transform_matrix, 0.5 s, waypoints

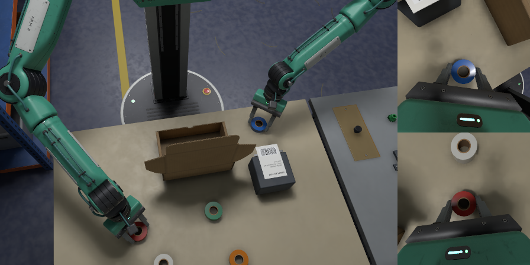R 721 -219 795, 32 27 -91, 64 -77 0, 55. L 420 257 800, 33 -27 -90, -63 -77 0, 57. Base. Camera 933 -131 1860, -43 14 -89, 19 98 6
right matrix: 0.698 0.640 0.321 0.721 0.581 -0.768 0.268 -0.219 0.418 -0.001 -0.908 0.795; gripper: 0.055
left matrix: 0.697 -0.635 0.333 0.420 -0.575 -0.773 -0.269 0.257 0.428 -0.004 -0.904 0.800; gripper: 0.057
base: 0.000 0.000 0.000

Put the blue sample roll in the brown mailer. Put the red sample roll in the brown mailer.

right matrix: 0.679 0.668 0.304 0.711 0.603 -0.744 0.288 -0.221 0.419 -0.012 -0.908 0.832; gripper: 0.045
left matrix: 0.684 -0.652 0.328 0.418 -0.593 -0.758 -0.270 0.258 0.425 -0.010 -0.905 0.807; gripper: 0.045
